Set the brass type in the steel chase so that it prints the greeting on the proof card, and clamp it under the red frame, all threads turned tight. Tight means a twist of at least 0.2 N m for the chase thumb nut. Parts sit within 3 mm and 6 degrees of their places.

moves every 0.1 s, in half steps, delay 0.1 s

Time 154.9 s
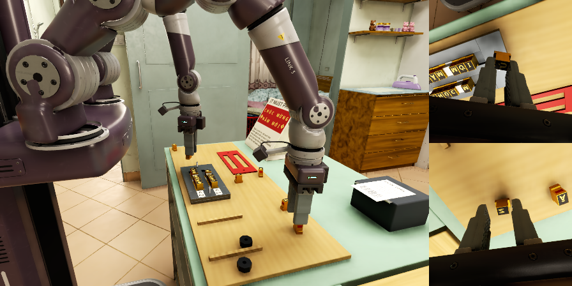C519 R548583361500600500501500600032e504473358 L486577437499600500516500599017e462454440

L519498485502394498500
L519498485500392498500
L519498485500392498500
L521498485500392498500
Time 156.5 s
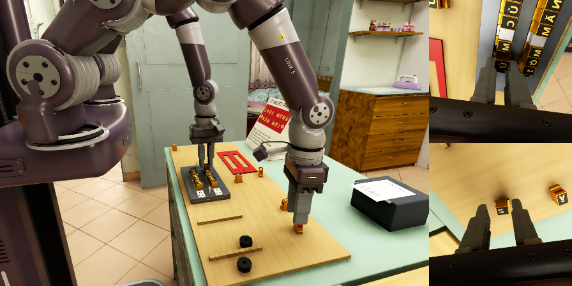C519 R548583361500600500501500600032e504473358 L498584427500600500403500475017e470463433

hold
R498506502 L500502498
R498516502 L500506494
R496524502 L500508496
R496526502 L498508498
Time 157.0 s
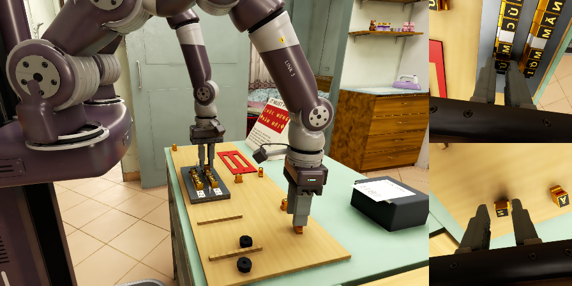C519 R548585361500600500501500600032e505475358 L498584426500600500403500475017e471464432

R498520502 L498506500
R500510502 L498506498
R498504502 L498506498
R498500502500498500500 L498504500
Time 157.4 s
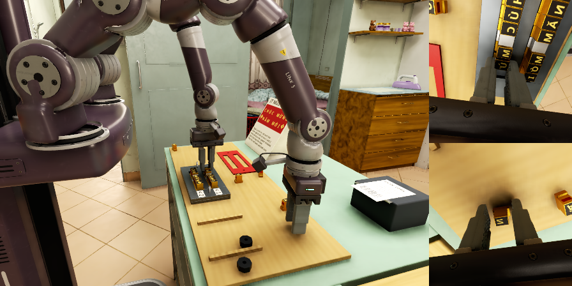C519 R548590361500600500501500600032e506478358 L498586425500600500403500475017e471465432

R498498500
hold
hold
hold
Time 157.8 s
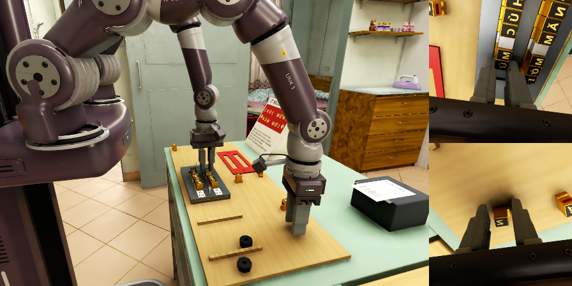C519 R548590361500600500500500600032e507478358 L498587425500600500403500475017e472466432

R498498502500500500468 L498500502500500500510
L498500502500500500509
hold
hold
R498484500 L498488500
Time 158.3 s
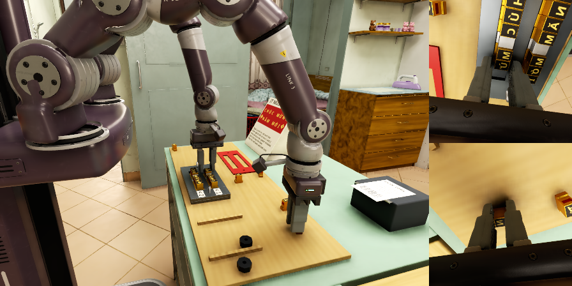C519 R548590361500600500500500600017e507478358 L498587425500600500403500475026e472466432

R498460500 L498468500
R491444512500506500500 L491464512500508500506
R476442531500516500500 L478478531500518500500
R459458556500528500500 L465492556500532500500
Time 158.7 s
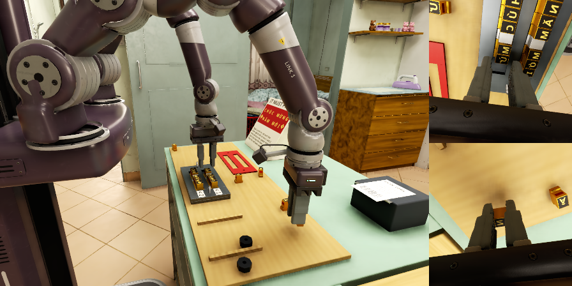C519 R548583362500600500502500600017e504473359 L498582426500600500403500477026e469462433

R444480579500540500500 L452498580500548500500
R433494593500548500500 L443500593500556500500
R429498596500550500500 L441498597500558500500
R429496596502550500500 L439498595500558500500
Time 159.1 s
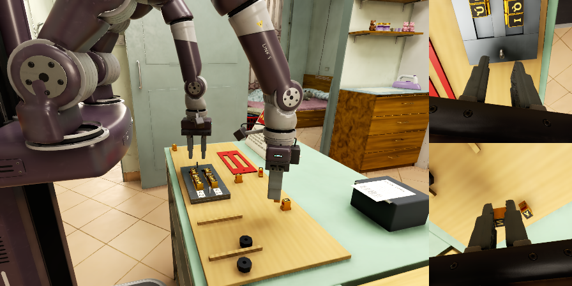C519 R537578377500600499529501596017e497466368 L489582442500600500400500509032e466459443

R429498596502550500500 L439498595500558500500
R427498596502550500500 L439498597500560502500
R427498596502550500500 L441500597502560502500
R429500596502550500500 L441500597502558500500
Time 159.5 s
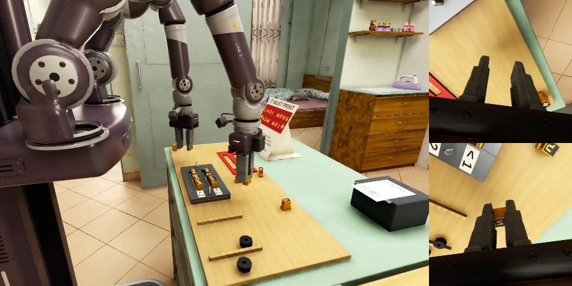C519 R522578398501600499562500579017e489463381 L476581462500600499414501550032e461456459

R431500594502552500500 L441498595500558500500
R429500594502552500500 L449500583500552500500
R429498596502550500500 L460508566500542500500
R437500585502544500500 L476508543500526500500
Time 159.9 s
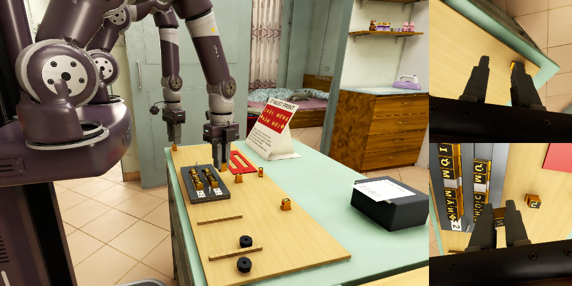C519 R507578418501600499587500550017e480463393 L464582482500600500442500581032e456456477

R451504563504534500500 L493500520500512500500
R470516534504522502500 Le469504474
R488532505502510502500 L504494500
R498534492 Le473504475
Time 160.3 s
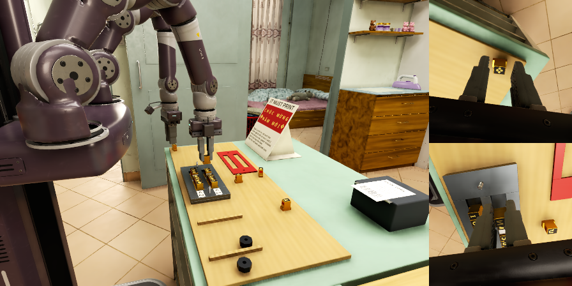C519 R497579432501600500596500528017e474465401 L460584488500600500452500588032e454458482

R500518494 Le473506477
Le473506477
Le473506477
Le475506477
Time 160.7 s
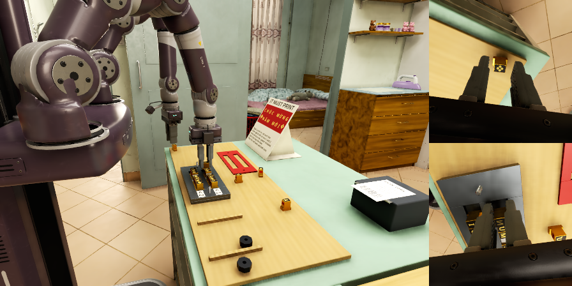C519 R496585431500600500597500525017e475469403 L461584488500600500452500588032e454457482

Le475506477
Le475506477
R500498496 Le475506475
L498498496
R500498496 Le475506477
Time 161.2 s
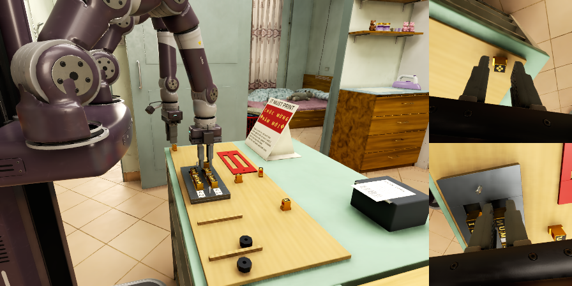C519 R496585431500600500597500525017e475469403 L461584488500600500452500588032e454457482

Le475506477
Le475506477
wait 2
R498502496 L500506500500494500500
R496506494 L500518500500490500500
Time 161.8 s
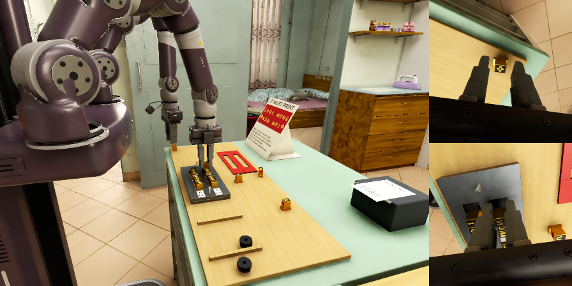C519 R497585431500600500597500525017e475468403 L461584488500600500452500588032e454457482

R496508494 L500526500500492500500
R498508496 L500528500502494500500
R498506496 L498522498
R498506496 L498512498
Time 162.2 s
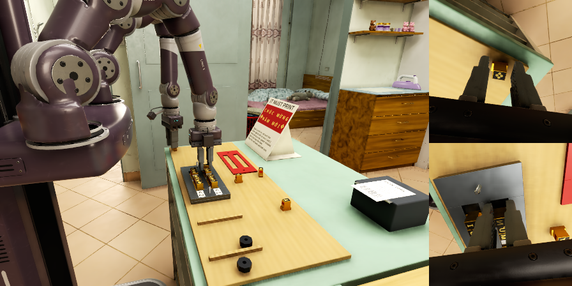C519 R496587430500600500597500525017e476470403 L461590489500600500446500584032e456462484

R498506496 Le479508481
R498504496 Le477504479
R498502498 Le475504479
R498500498 Le475504479
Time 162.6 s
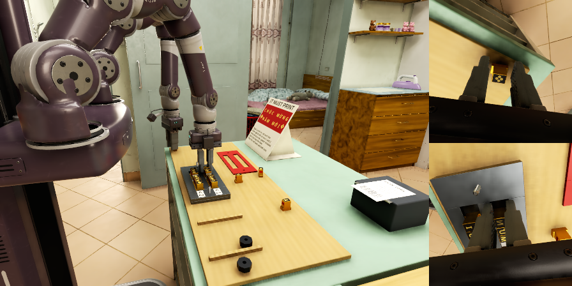C519 R496588430500600500597500525017e476471403 L461591489500600500447500585032e457464485

Le475504479
Le475504479
hold
hold
R498498498500502500510 L498498498500500500468
R498498498500502500509
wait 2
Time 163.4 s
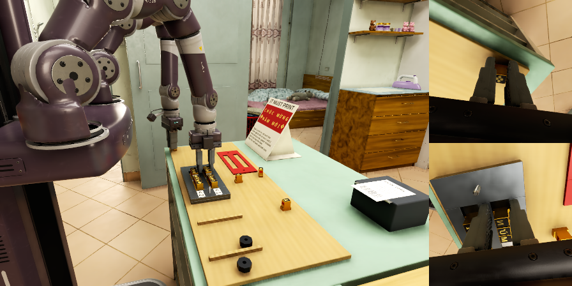C519 R496588430500600500597500524026e476471403 L461591489500600500447500584017e457464485

R500494498 L500494498
R500472498 L500474498
R502454498500496500506 L500450494500504500500
R520462497500484500500 L507440476500520500500
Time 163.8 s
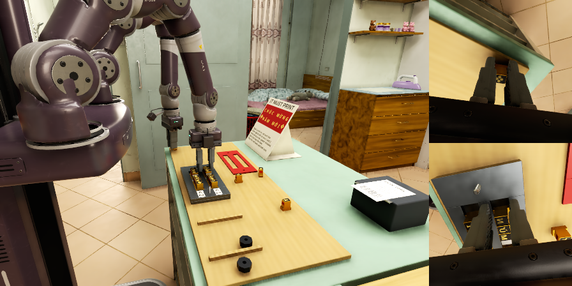C519 R497586430500600500597500524026e476469403 L461589489500600500447500585017e456462484

R544484498500468500500 L519444453500542500500
R572498498500448500500 L532466428500570500500
R592500497500432500500 L541488406500590500500
R600500497500426500500e528518494 L546498396500600500500e552498425
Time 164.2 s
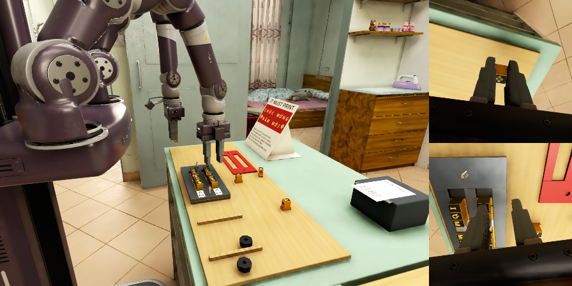C519 R505581430500600500589500546032e479468400 L465578480500600500474500597017e455453473

R600500497500424500500 L544500392498602500500e546504420
R602500498500424500500 L540504390498602500500e547506416
R598502495500426500500 L536508392498602500500
R580506496500440498500 L540504394498602500500
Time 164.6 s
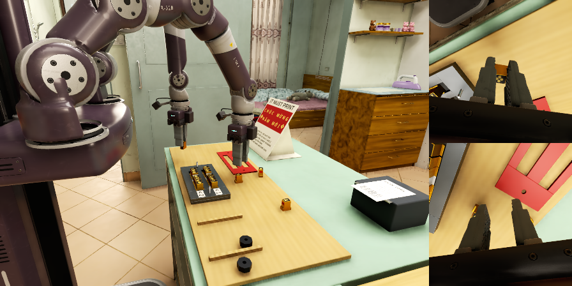C519 R525581430499600500556501583032e490477398 L474578460500600501538499593017e463452455

R556514497502458498500 L538504396498598500500
R530508500502476498500 L531506414496580500500
R508502500500492498500 L522512435496560500500
L512520457498534500500
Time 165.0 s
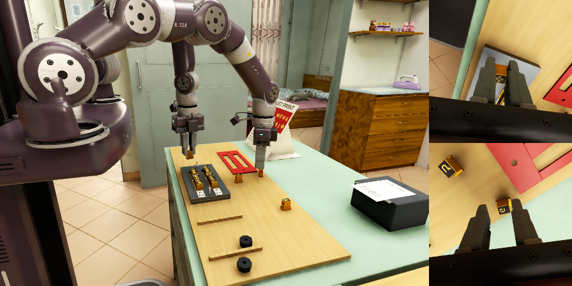C519 R541583429499600500518500598032e497484397 L484579437499600501592500539017e468454438

L507524474
L503518486
hold
hold
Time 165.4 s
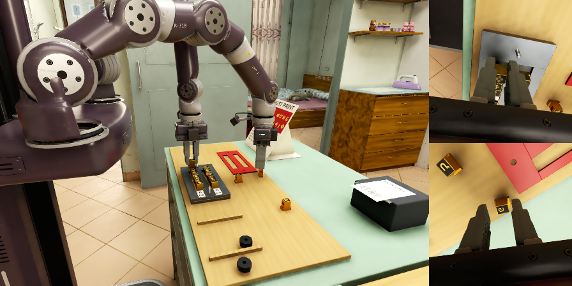C519 R541583430500600500518500598032e497485397 L486583430499600500597501525017e471458433

hold
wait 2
L498498502
R498498500
hold
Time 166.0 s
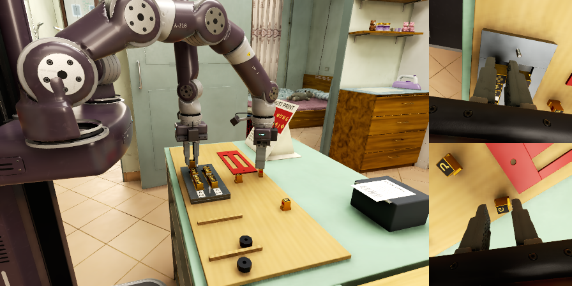C519 R541583430500600500518500598032e497484397 L486583430499600500597500525017e471458433

hold
hold
R496506500500496500500 L500504496
R496516502500490500500 L500508492
R496524502500490500500 L500512494
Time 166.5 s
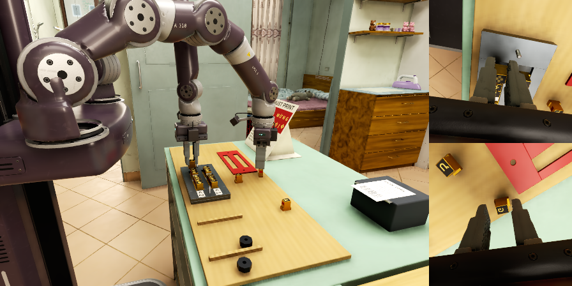C519 R540584430500600500517500599032e497485397 L486584430499600500597500525017e472458433

R496528502500494500500 L500514498
R496520502 L500512498
R498512500 L498510498
L498508498
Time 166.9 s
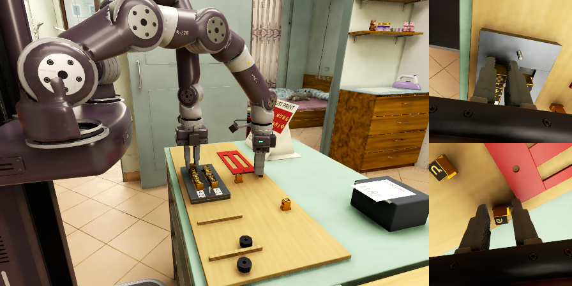C519 R540589430500600500512500599032e497489398 L486587430499600500597501525017e474461432

R498500498 L498506498500500498500
L498504498
L498504500
hold
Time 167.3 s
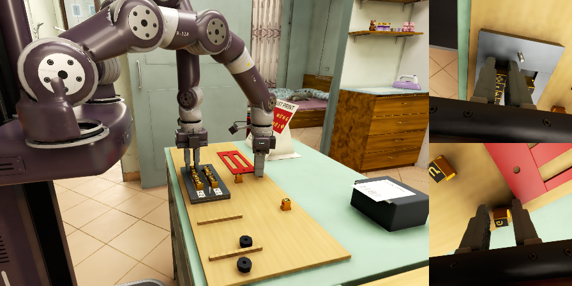C519 R540590430500600500512500599032e497489398 L486588429500600500597500525017e474463432

hold
R498498500500500500468 L498502500500500500510
L498502500500500500509
hold
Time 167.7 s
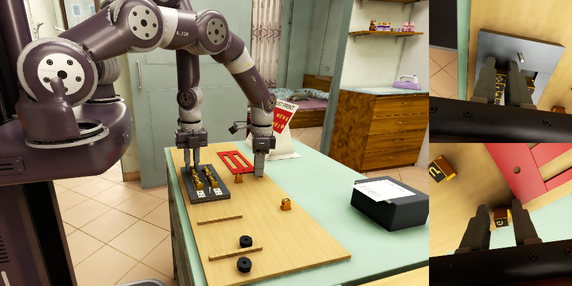C519 R540590430500600500512500599030e497489398 L486589430500600500597500525027e475463432

hold
R498494500 L498494498
R500472500 L498472498
R500454500 L502452502500500500540
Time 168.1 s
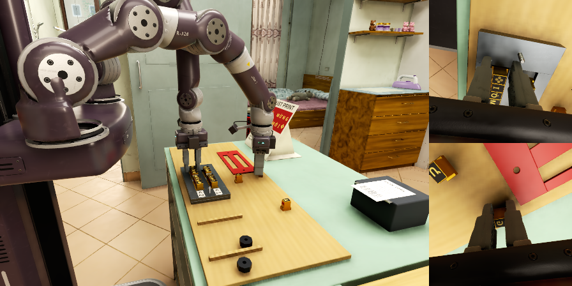C519 R540590430500600500512500599017e497489398 L486589429500600500597500525026e475463432

R498464498 L515460521500500500540
L532484546500500500540
R500498500 L552498573500498502529
L569500592
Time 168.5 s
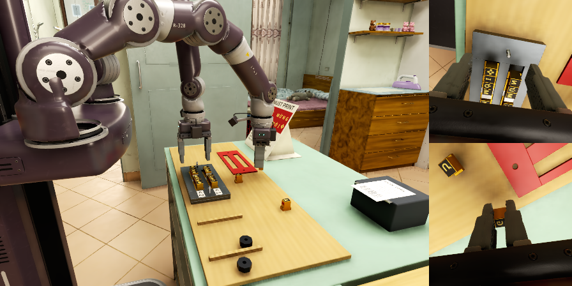C519 R540583430500600500512500599017e496485397 L490582434500600500597500525074e472457437

L575498602
R494492500500502500500 L574496606
R476476503500516500500 L574496606
R454462506500534500500 L573498602
